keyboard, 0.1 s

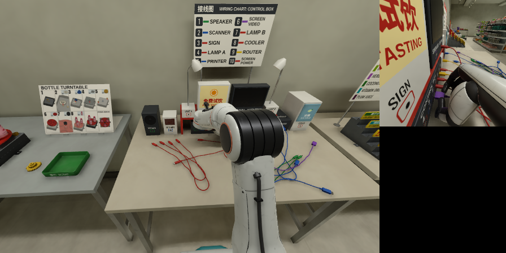R 225 590 724, 12 83 54, 99 -7 -11, 5, tips 24 47 154, 25 83 157, 9 64 89, -15 61 79, -31 60 72. Base. Head -3 37. Camera 622, 0 60 80, 100 0 0

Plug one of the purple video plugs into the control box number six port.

> r1 w2 e1 x5 middle 0 0 -1
